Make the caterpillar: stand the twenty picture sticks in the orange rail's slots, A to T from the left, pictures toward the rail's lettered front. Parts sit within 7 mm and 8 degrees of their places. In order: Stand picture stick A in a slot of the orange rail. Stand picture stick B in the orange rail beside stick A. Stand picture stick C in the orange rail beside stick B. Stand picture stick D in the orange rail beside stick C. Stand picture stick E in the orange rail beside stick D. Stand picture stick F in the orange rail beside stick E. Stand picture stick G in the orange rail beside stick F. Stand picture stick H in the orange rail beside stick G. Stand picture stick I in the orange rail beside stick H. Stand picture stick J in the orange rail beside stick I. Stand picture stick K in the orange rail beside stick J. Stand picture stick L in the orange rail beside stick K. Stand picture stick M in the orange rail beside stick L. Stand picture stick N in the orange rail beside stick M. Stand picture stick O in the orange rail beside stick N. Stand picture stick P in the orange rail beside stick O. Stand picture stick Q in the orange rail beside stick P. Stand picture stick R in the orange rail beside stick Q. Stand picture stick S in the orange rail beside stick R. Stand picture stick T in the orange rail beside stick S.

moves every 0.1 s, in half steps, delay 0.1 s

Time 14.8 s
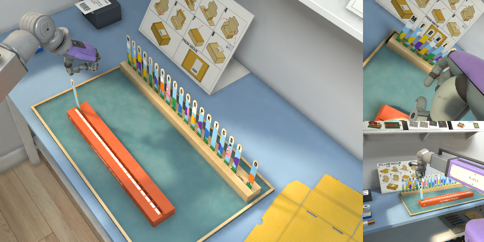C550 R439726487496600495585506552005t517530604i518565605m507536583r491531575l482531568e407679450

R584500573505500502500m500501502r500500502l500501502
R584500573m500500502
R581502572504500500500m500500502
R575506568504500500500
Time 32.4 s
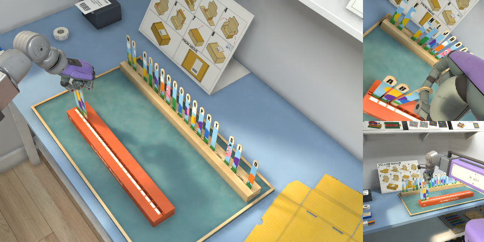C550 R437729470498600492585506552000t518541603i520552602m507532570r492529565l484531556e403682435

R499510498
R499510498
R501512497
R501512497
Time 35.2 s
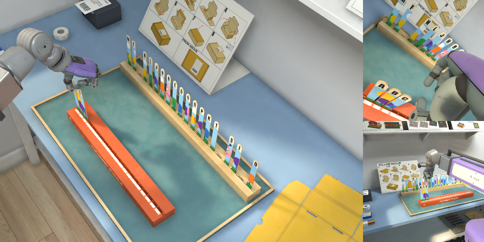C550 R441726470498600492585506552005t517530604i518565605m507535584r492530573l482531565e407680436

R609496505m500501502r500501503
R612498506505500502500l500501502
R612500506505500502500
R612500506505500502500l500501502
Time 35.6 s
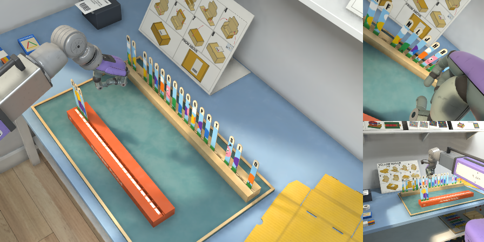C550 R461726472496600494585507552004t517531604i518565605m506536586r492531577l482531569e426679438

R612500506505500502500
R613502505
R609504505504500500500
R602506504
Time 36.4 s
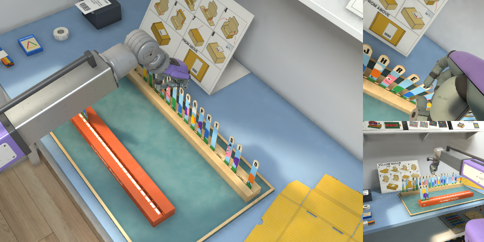C550 R502728474493600498585507553005t517531604i518565605m506536587r492531578l482532570e465680442

R525506498
R512502497
hold
hold
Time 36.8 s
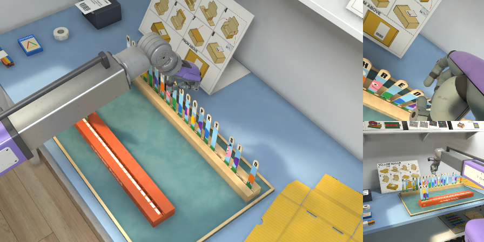C550 R508730475493600498585507553005t517531604i518565605m506536587r492531578l482532570e470681442

hold
hold
hold
R497496497
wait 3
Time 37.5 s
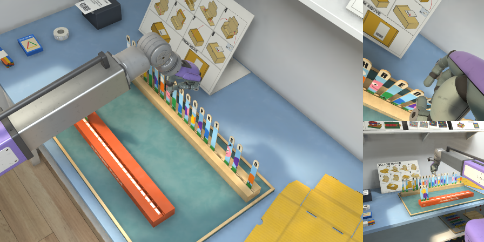C550 R508729475493600498585506553005t517531604i518565605m506536587r492531578l482532570e470681442

R504518498t500503500i500498500
R507534501t500505500i500495500
R507536501
R502520499i501495499
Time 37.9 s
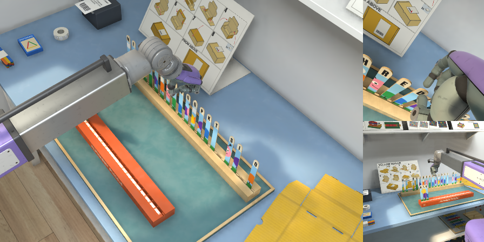C550 R509734475493600498585507553000t517534604i518562605m506536587r492531578l482532570e471684442

Ri501495499
Rt500501500i501495498
Rt500502500i500495499
Rt500503500i500496499
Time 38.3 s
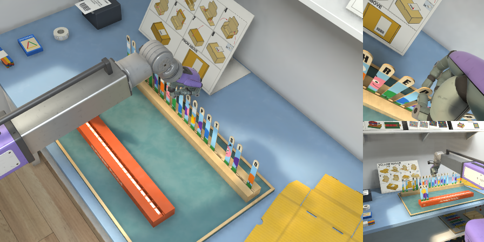C550 R509736475493600498585507553000t517537604i519556603m506536587r492531578l482532570e471687443

Rt500504500
hold
Rt501501498i501497498
Rt501508494i502491493m500499497r500499497l501500498
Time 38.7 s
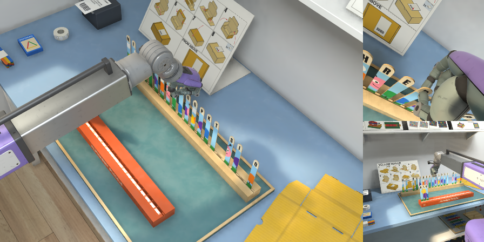C550 R509736475493600498585507553000t517540605i519554603m506536587r492531578l482532570e471687443

Rt502514490i503486489m500498496r500499496l502499496
R498490496t502515489i503486489m500498496r500499496
R498476496t502516489i503486489m500498496r500499496l502499496
R498460496m500498496r500499496l502499496
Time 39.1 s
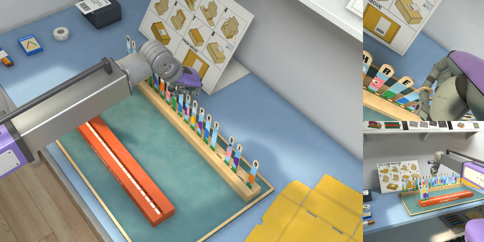C550 R509735475493600498585506553000t517540603i520551602m506534582r492530574l483531566e471686443

R498446496m500499496r500499496l501499496
R485444487m500499496r500499496l501500496
R463452470m501499496r500499496
R431470462t503516489m501499496r500499496l500500498
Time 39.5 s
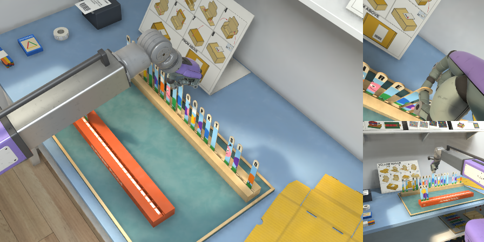C550 R507726474493600498585506553000t517540603i520551602m506532577r492529570l484530561e470679442

R405484467497502499500m500499496r500499496l500500498
R388496479
R382500490495500498500m500500497r500500497l501501499
R382502499
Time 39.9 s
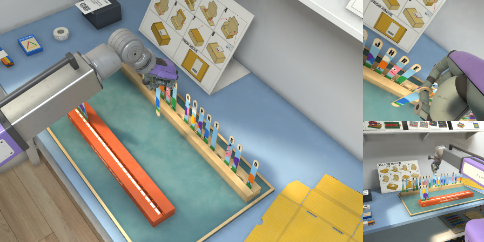C550 R489723469494600497585506552000t517540603i520551602m507531573r492528566l483530558e454676437

R382502503497500497500
R381504502497500497500m500501498r499500497l500501500
R382506499495500498500
R388508494
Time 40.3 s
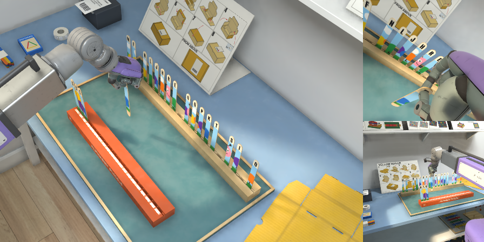C550 R467724470497600495585505552000t517540603i520551602m507532570r492528565l483531557e432678436

R396510491
R409510487
R425512483
R444510481
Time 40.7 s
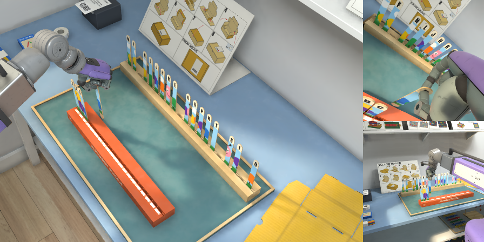C550 R447726468498600494585505552000t517540603i520551602m507532570r492528564l483531557e414680434

R461508484
R477504488
R491500493
hold
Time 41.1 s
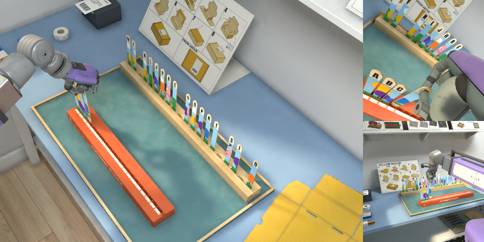C550 R440728466497600494585506552000t517540603i520551602m507532570r492528564l483531557e406682431

hold
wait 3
R501500497
hold
hold
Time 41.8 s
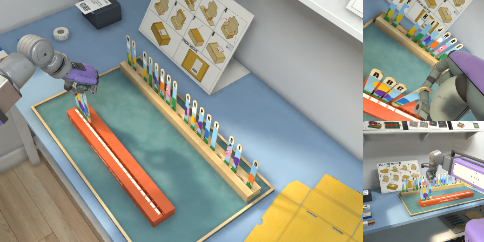C550 R440728465497600494585506552000t517540603i520551602m507532570r492528564l483531557e406682431

hold
R502502499
R502506499502500499500
R504510498
R501510497
R501510497
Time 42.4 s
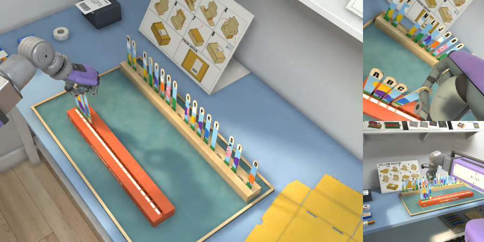C550 R441730466497600494585506552000t517540603i520551602m507532570r492528564l483531557e406683431

R499510498
R501510497
R499510498
R501512497
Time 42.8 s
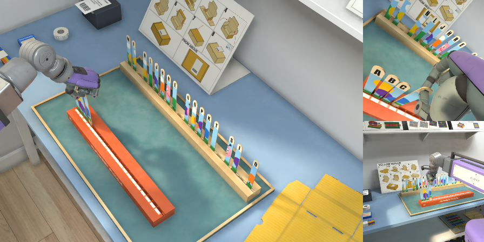C550 R441732466497600494585506552000t517540603i520551602m507532570r492528564l483531557e406685430

R499512498
R501512497
R499510498
R499510498
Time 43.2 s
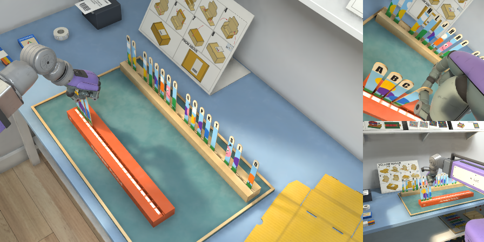C550 R441734466497600494585505552000t517540603i520551602m507532570r492528564l483531557e406687430

R499508498
hold
hold
R499500498t503514490i503488491
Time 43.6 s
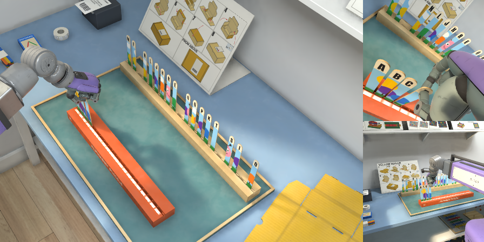C550 R441736466497600494585505552000t517540603i520551602m507532570r492528564l483531557e406688430

R498500501t501506497i501495497r500500499l501500500
Rt500499500i500501500r500499500l501500500
Rr499500500l500500501
Rt500499500r500501500l500500501
R501498497t500499501i500501500r500501500
R501484497t500498501i500502501r500500499
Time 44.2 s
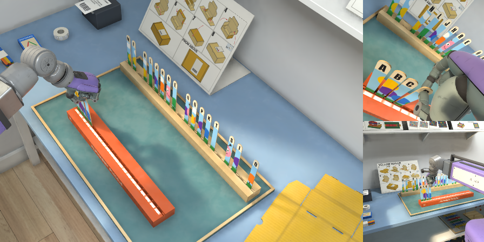C550 R440736466497600494585505552000t517539603i520553602m507532570r492528565l483531557e406688431

R501468497t500493500i499507502m500500503r500500502l500500502
R506452499t500490500i498512502m500502509r500500503l500500504
R519446503t500492501i498509502r500502509l500500509
R548456510501498502500t500497500m499503509l500500505
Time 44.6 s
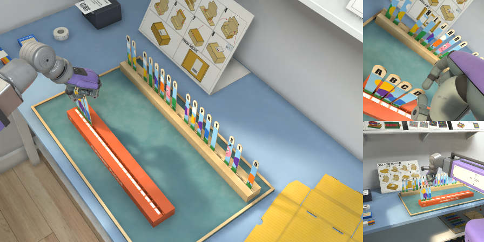C550 R441731466497600494585505552000t517532604i519560604m507533574r492529567l482531559e406684431

R577474517t501501499m499501504r499501506l500501507
R599490522503500501500t500502500m499501503r499501505l500501506
R611496526505500502500t500502500m500501503l500501506
R616500526l500501502
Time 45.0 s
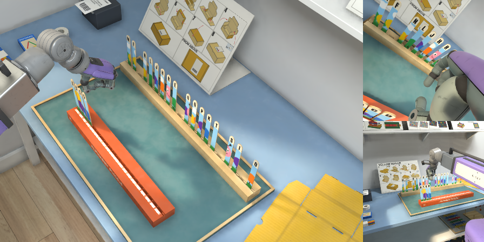C550 R454726469496600495585506553005t518530604i518565605m506535581r491530576l482531567e419679435

R619500527503500503500m500501503l500501502
R616502526503500501500
R613502525504500500500m500500502
R608504523504500500500m500500502
